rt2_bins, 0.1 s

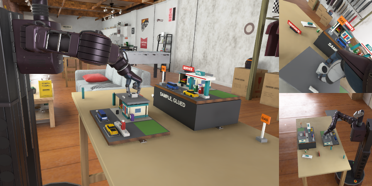R 456 -84 951, 0 -1 -100, 97 25 -1, 15, tips 13 20 104, 13 57 105, 5 38 53, -8 37 47, -18 35 43. Base. Camera 338 -983 1187, 16 96 -25, 99 -15 3

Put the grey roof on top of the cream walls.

0 128 128 126 128 128 128 254 128 128 128 128 128 128 128 128 128 128 128 128 128 128 128 128 128 128
